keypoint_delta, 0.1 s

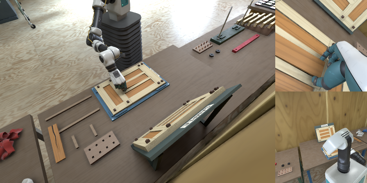R -145 694 582, 0 100 0, 58 0 -81, 28, tips 15 16 124, 15 75 125, 6 44 67, -10 41 59, -22 40 54. Base. Camera 1560, -5 79 61, 100 6 0

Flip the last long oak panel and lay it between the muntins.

R500500501510500487492500511t501506499i500495499m500500500r500499501l500500500 B500500500
